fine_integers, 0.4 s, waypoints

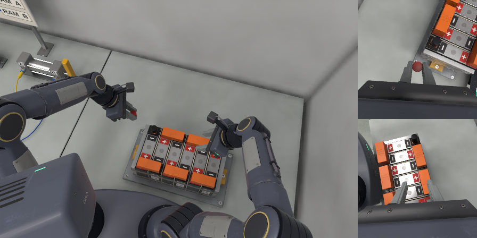R 340 -238 237, 17 50 -85, 95 -33 0, 45. L 434 16 192, 8 -45 -89, -99 -16 0, 21. Base. Camera -4 -156 1099, 43 1 -90, 10 -99 4
33993,-23823,23716,-22379,-15952,-6350,4524,43368,1642,19161,21224,-18081,5192,2119,0,0,0

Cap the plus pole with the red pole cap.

30413,-34790,24833,-23416,-15042,-6403,4524,40664,-9790,22037,19974,-19086,4941,0,-3,-4,-3
